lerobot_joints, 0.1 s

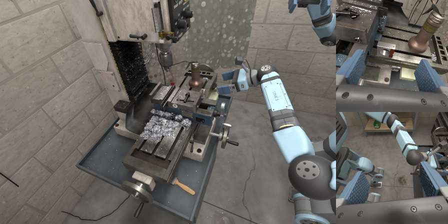R joints 31 38 -7 125 -67 87 -39, 434 -218 1292, -10 92 -39, 98 16 10, 94. L joints 52 11 -75 91 -14 -79 -101, 675 -20 1048, 93 5 -37, 5 -100 0, 94. Torso joints 424. Camera 563 650 1540, 39 -60 -70, -90 -42 -13
{"right_j1.pos": 30.8, "right_j2.pos": 38.2, "right_j3.pos": -7.1, "right_j4.pos": 125.2, "right_j5.pos": -67.3, "right_j6.pos": 86.6, "right_j7.pos": -39.4, "right_grip.pos": 100, "left_j1.pos": 51.6, "left_j2.pos": 11.2, "left_j3.pos": -74.7, "left_j4.pos": 90.8, "left_j5.pos": -14.0, "left_j6.pos": -78.7, "left_j7.pos": -100.8, "left_grip.pos": 100, "t1.pos": 423.9}

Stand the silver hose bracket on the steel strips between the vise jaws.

{"right_j1.pos": 30.8, "right_j2.pos": 38.2, "right_j3.pos": -7.2, "right_j4.pos": 125.2, "right_j5.pos": -67.3, "right_j6.pos": 86.6, "right_j7.pos": -39.4, "right_grip.pos": 100, "left_j1.pos": 51.6, "left_j2.pos": 11.2, "left_j3.pos": -74.7, "left_j4.pos": 90.6, "left_j5.pos": -14.0, "left_j6.pos": -78.5, "left_j7.pos": -100.8, "left_grip.pos": 81, "t1.pos": 423.8}
